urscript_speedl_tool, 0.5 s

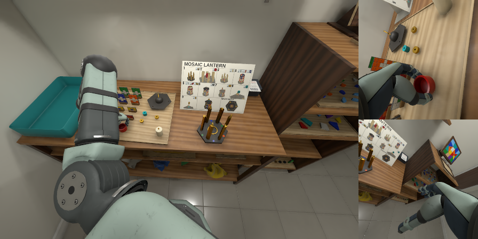R 403 263 82, 1 100 0, 55 -1 84, 81, tips 13 -10 103, 18 89 104, 3 90 105, -11 90 102. L -334 651 441, -22 97 -12, -55 -23 -80, 44, tips 13 -10 105, 20 -66 105, 5 -67 105, -9 -34 54. Base. Head 33 53. Camera 685, 0 80 60, 100 0 0

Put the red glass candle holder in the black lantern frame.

speedl(in_tool([0.001, 0.000, 0.000, 0.00, 0.00, 0.00]), a=5) # right
rq_move(0) # right
set_thumb([0.000, 0.000, 0.000]) # right
set_index([0.000, 0.000, 0.000]) # right
set_middle([0.000, 0.000, 0.000]) # right
set_ring([0.000, 0.000, 0.000]) # right
speedl(in_tool([0.040, -0.019, -0.069, 0.00, -0.01, 0.05]), a=5) # left
rq_move(166) # left
set_thumb([0.000, -0.006, -0.002]) # left
set_index([0.000, 0.008, -0.001]) # left
set_middle([0.000, 0.007, -0.001]) # left
set_ring([0.000, 0.000, -0.006]) # left
set_base([0.000, 0.000, 0.000])
set_head([0.00, 0.00])
